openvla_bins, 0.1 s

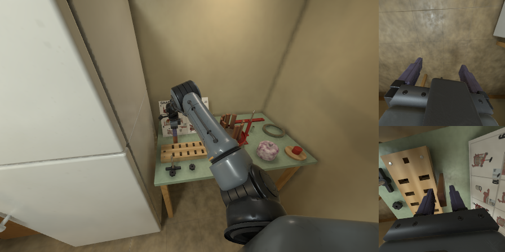R -107 49 929, 0 80 60, -15 -59 79, 37. L -202 757 282, 0 80 60, 8 -60 80, 94. Base. Head -85 37. Camera 1465, 0 -80 -60

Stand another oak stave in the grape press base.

128 131 130 128 128 128 102 128 128 128 128 128 128 255 128 128 128 128 128
